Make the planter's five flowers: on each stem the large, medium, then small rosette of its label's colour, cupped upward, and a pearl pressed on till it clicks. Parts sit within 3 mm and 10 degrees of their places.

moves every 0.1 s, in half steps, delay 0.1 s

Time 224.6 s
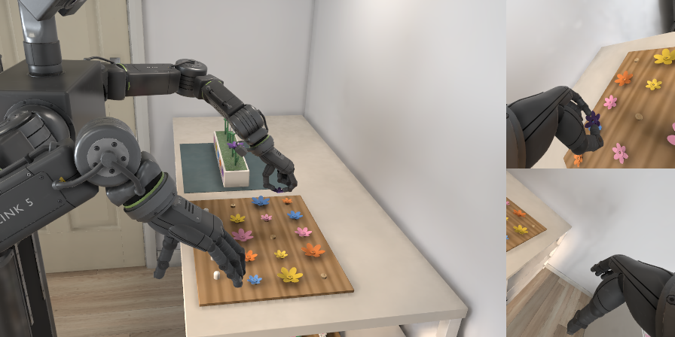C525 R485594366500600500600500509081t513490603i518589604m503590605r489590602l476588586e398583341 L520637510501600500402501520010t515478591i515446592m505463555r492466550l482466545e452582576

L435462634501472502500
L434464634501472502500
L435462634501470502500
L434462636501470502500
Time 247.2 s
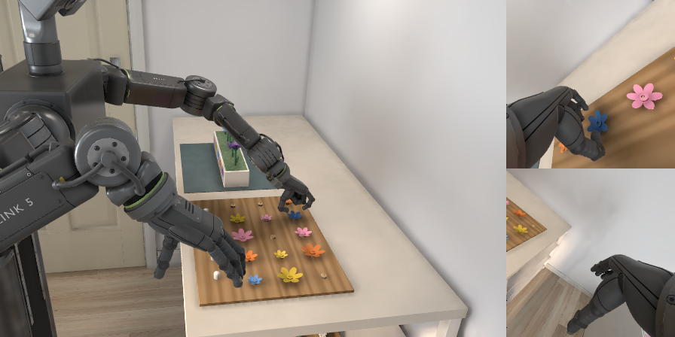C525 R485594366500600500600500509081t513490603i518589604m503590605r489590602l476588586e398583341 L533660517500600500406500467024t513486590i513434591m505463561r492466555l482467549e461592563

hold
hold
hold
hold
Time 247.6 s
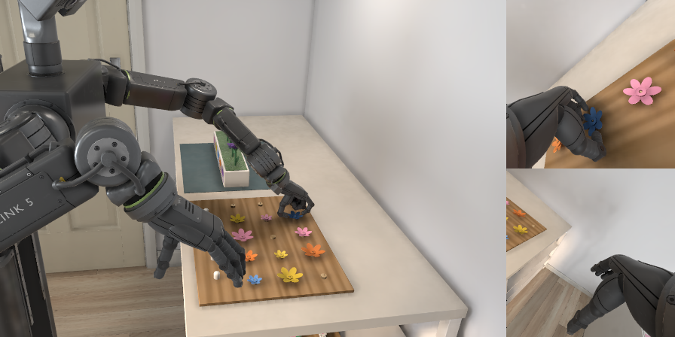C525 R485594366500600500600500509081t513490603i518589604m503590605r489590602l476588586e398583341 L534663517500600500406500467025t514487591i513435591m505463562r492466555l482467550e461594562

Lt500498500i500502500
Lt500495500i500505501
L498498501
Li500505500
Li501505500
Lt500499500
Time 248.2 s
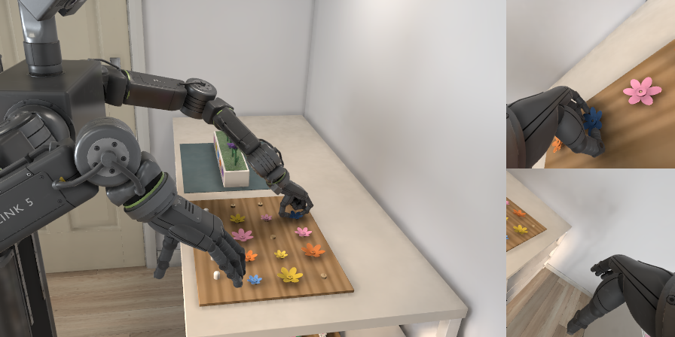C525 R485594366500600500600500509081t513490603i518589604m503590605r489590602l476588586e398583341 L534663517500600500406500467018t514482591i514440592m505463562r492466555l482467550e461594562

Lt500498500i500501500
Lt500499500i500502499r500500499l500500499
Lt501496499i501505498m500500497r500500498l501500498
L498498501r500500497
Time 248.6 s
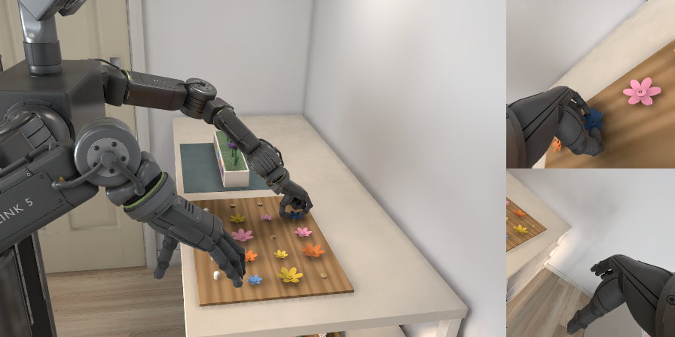C525 R485594366500600500600500509081t513490603i518589604m503590605r489590602l476588586e398583341 L534662517500600500406500467017t513482591i514442592m505463562r492466555l482467550e461594562

L496494501l501500498
L496490501m500500497r500500498l500500498
L497482503r500500498l500500498
L493470511
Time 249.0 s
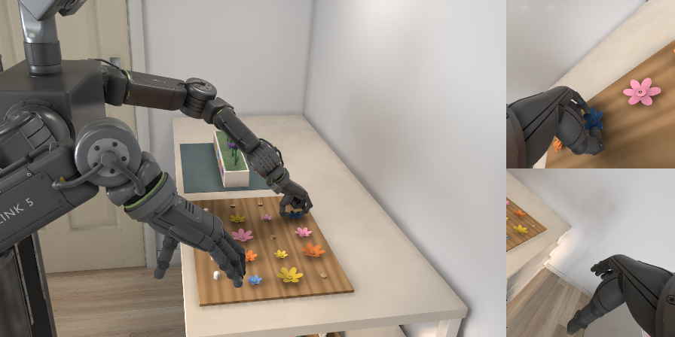C525 R485594366500600500600500509081t513490603i518589604m503590605r489590602l476588586e398583341 L533662517500600500406500467016t514481591i515442592m505463559r492466552l482467547e461594562

L488454521
L476438540m500500499r500499499l500499499
L464426563500502500500
L452422584500504500500e444448578
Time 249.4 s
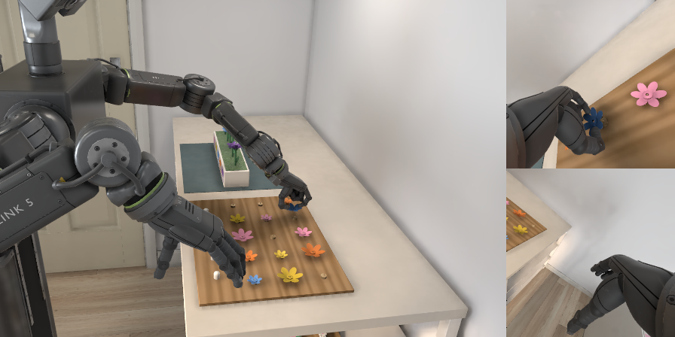C525 R485594366500600500600500509081t513490603i518589604m503590605r489590602l476588586e398583341 L532656519500600500406500467016t515481591i515442592m505463557r492466551l482467546e459591566

L444422601e428448586
L437426612501506502500
L432428618501506502500
L431430620501508502500
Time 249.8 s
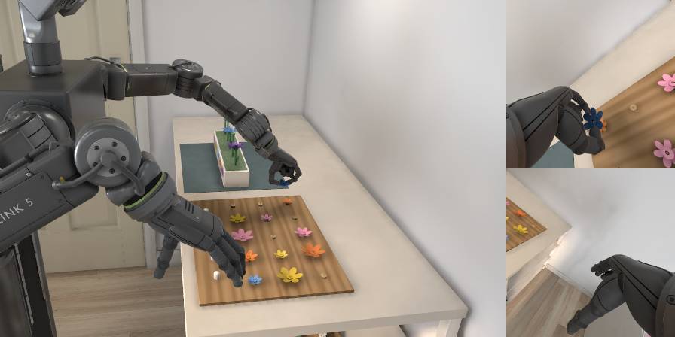C525 R485594366500600500600500509081t513490603i518589604m503590605r489590602l476588586e398583341 L524644534500600500405501469016t515481591i515442592m505463556r492466550l482466545e449583579

L431430620500508500500
L431432620498508501500
L430432623498508501500
L430436623501508502500
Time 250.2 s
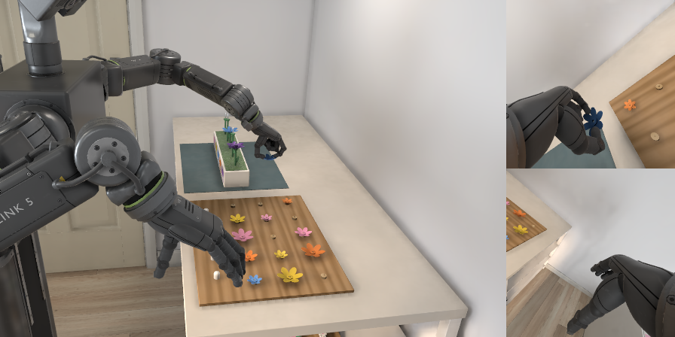C525 R485594366500600500600500509081t513490603i518589604m503590605r489590602l476588586e398583341 L514633553500600500404501473016t515481591i515442592m505463556r492466550l482466545e430578591

L428440626501508502500
L428448626501506502500
L427456628500506500500
L427466628500506500500
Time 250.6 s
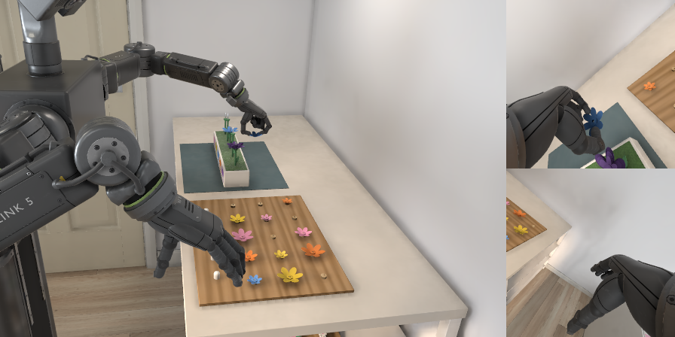C525 R485594366500600500600500509081t513490603i518589604m503590605r489590602l476588586e399583341 L503623573500600500403500477016t515481591i515442592m505463556r492466550l482466545e411576597

L427478628500506500500
L430490623500506500500
L435502615
L445512594
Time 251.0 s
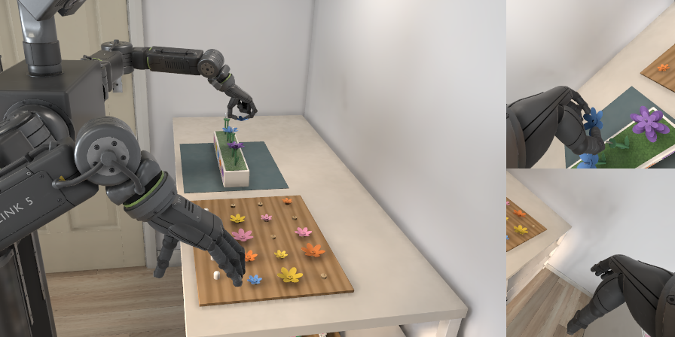C525 R485594366500600500600500509081t513490603i518589604m503590605r489590602l476588586e399583341 L492619593500600500402500480016t515481591i515442592m505463556r492466550l482466545e395576598

Re498500501 L457518574502502499500e463508496
L472520548
L482516527
hold
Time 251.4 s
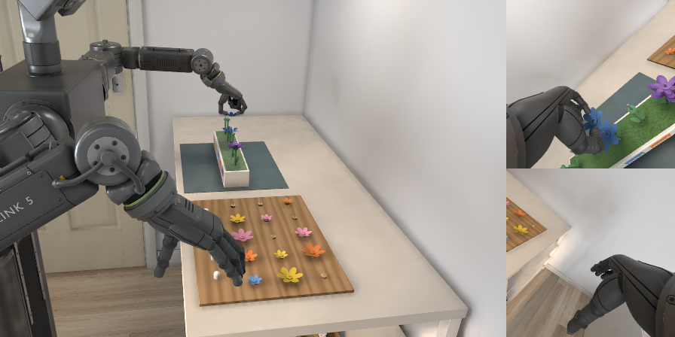C525 R485594366500600500600500509081t513490603i518589604m503590605r489590602l476588586e399583341 L485621606500600500402500482016t515481591i515442592m505463556r492466550l482466545e387576598

L495504504
hold
hold
hold
hold
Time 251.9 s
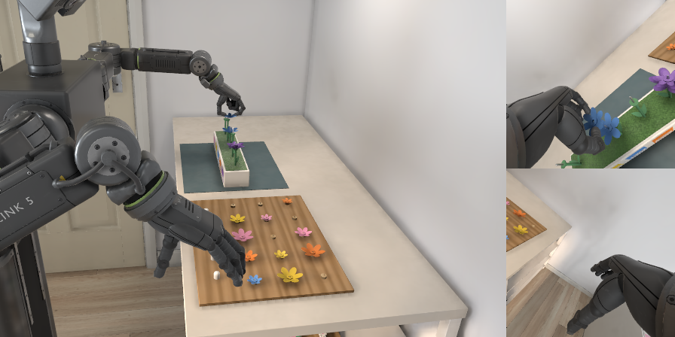C525 R485594366500600500600500509081t513490603i518589604m503590605r489590602l476588586e399583341 L484623608500600500402500482016t515481591i515442592m505463556r492466550l482466545e386577598

hold
L499498498
L499498496
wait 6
L498510501
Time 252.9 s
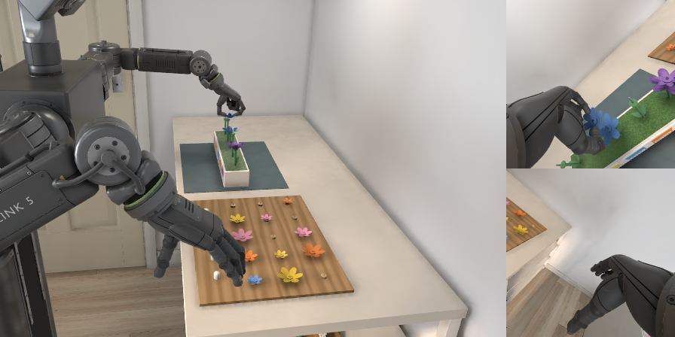C525 R485594366500600500600500509081t513490603i518589604m503590605r489590602l476588586e399583341 L484623608500600500402500482016t515481591i515442592m505463556r492466550l482466545e386577598

L498522501
L498532501500498500500
L498536501
L498532501
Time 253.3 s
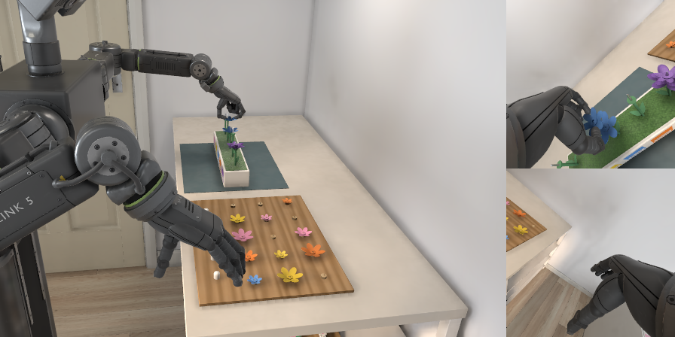C525 R485594366500600500600500509081t513490603i518589604m503590605r489590602l476588586e399583341 L484626608500600500402500482016t515481591i515442592m505463556r492466550l482466545e387577598

L498524501
L498516501
L498510501
L498508501
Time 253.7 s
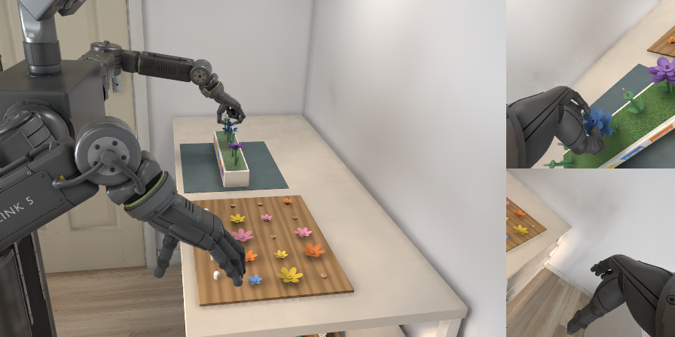C525 R485594366500600500600500509081t513490603i518589604m503590605r489590602l476588586e399583341 L484630608500600500402500481016t515481591i515442592m505463556r492466550l482466545e387577598

L497506499
L497506499
L497506499
hold
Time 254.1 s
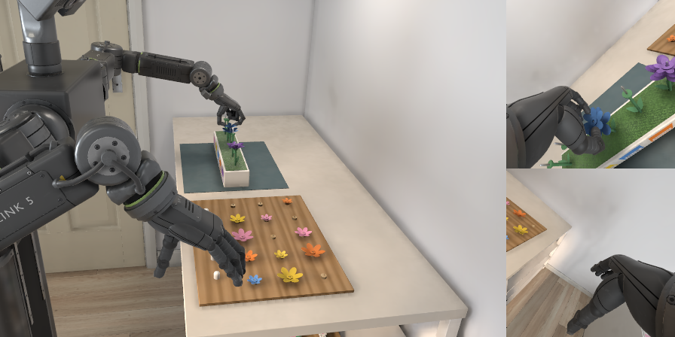C525 R485594366500600500600500509081t513490603i518589604m503590605r489590602l476588586e399583341 L484631608500600500402500481016t515481591i515442592m505463556r492466550l482466545e387577598

hold
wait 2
L498504501
L498508501
L498512501
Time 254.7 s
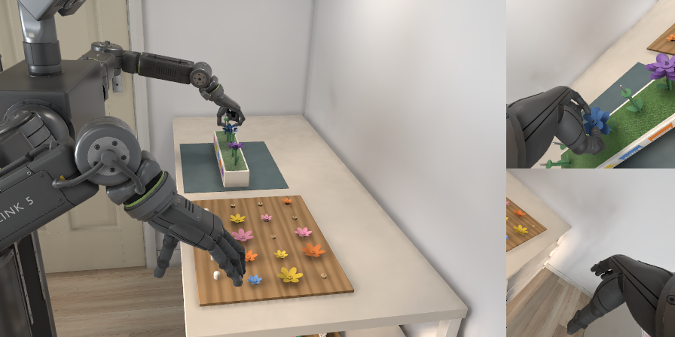C525 R485594366500600500600500509081t513490603i518589604m503590605r489590602l476588586e399583341 L484632608500600500402500481016t515481591i515442592m505463556r492466550l482466545e387577598

L497512499
hold
hold
hold
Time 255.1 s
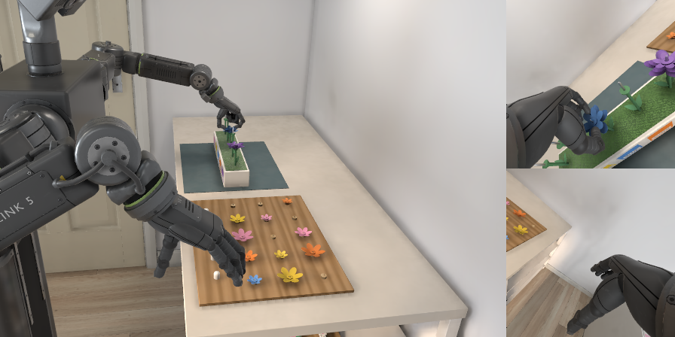C525 R485594366500600500600500509081t513490603i518589604m503590605r489590602l476588586e399583341 L484634608500600500402500481016t515481591i515442592m505463556r492466550l482466545e388577598

hold
Li500504499
Lt499501499i499499499m500500502r500500502l500500501
Lt499505500i499494499m500500505r500501503l501502503
Lt499506501i499492500m500500505r500502503
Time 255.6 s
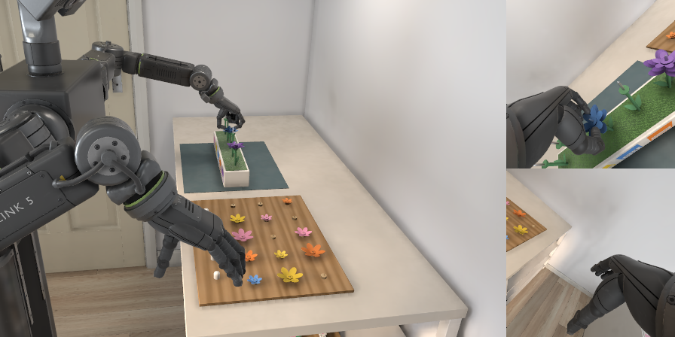C525 R485594366500600500600500509081t513490603i518589604m503590605r489590602l476588586e399583341 L484634608500600500402500481017t514482591i514442591m505463557r492466551l482466546e388577598

Lt499505500m500500504r500501502l500501502
Lt500502499r500500502l500500501
Lt500500499
Ll500500501
Lr500499501
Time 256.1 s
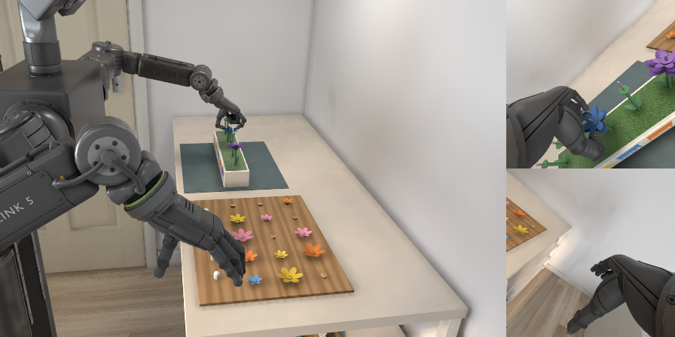C525 R485594366500600500600500509081t513490603i518589604m503590605r489590602l476588586e399583341 L484634608500600500402500481025t513487590i513434592m505464562r492467555l482468549e388577598

Ll500499501
L500498500
L500496500
L498494501
L497490499
L499478496
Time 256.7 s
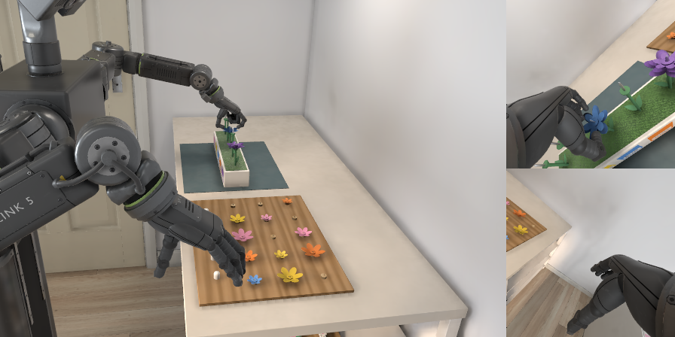C525 R485594366500600500600500509081t513490603i518589604m503590605r489590602l476588586e399583341 L484634608500600500402500481025t513487590i513434592m505464562r492466556l482467550e388577598

L499458490
L502440474
L504428454500502500500
L509432427
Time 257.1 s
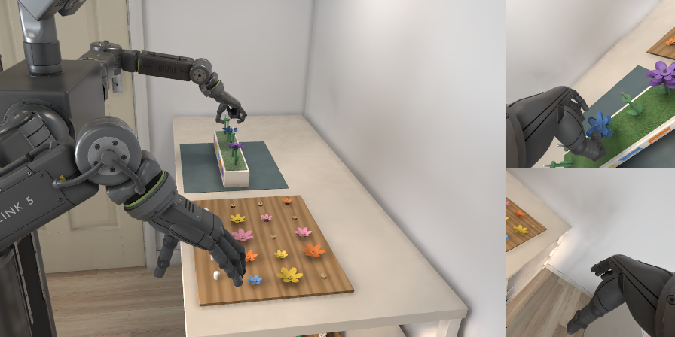C525 R485594366500600500600500509081t513490603i518589604m503590605r489590602l476588586e399583341 L484627606500600500402500481025t513487590i513434592m505464562r492466556l482467550e387576598

L511444401500506500500
L516464378500508500500
L518484365500510500500
L519502356498512501500
